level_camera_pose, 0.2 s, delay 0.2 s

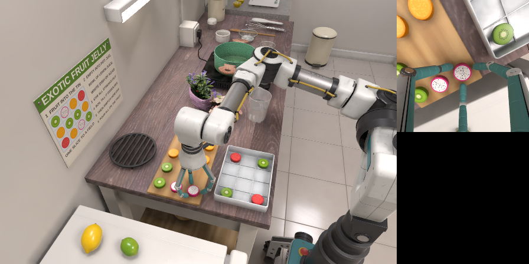R -20 776 536, 0 100 0, 24 0 -97, 48, tips 0 -30 200, 26 15 200, -26 15 200. Base. Camera 808, 0 69 72, 100 0 0
R495694384500600500524500403048t500500500i500500500m500500500 B500500500

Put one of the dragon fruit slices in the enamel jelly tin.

R495696384500600500524500403041t500506500i495497500m505497500
